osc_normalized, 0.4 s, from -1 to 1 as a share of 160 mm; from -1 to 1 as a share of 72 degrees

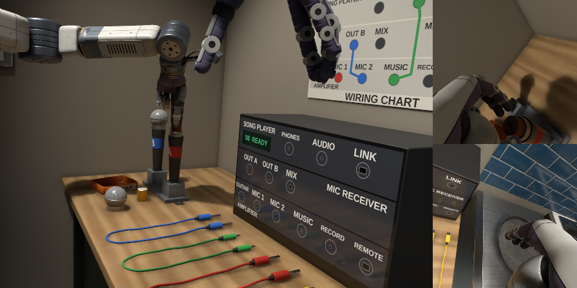R 643 -1 350, 0 0 -100, 100 0 0, 96, tips 15 -12 123, 21 106 124, 4 106 125, -13 107 122, -28 104 102. L 524 598 218, 0 0 -100, 7 -100 0, 36, tips 15 -22 124, 24 -72 125, 7 -73 125, -10 -40 66, -22 -39 60. Camera 583 -385 334, 5 98 -17, 100 -4 6

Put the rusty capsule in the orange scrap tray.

[0.000, 0.001, 0.000, 0.000, 0.000, 0.000, -1.00, 0.000, 0.000, 0.000, 0.000, 0.000, 0.000, 0.000, 0.000, 0.000, 0.000, 0.000, 0.000, 0.000, 0.000, 0.000, 0.000, 0.003, -0.052, 0.000, 0.000, 0.000, 0.54, -0.004, 0.002, 0.005, 0.000, 0.025, 0.000, 0.000, 0.029, 0.005, -0.001, 0.000, 0.005, -0.002, 0.006, 0.005]
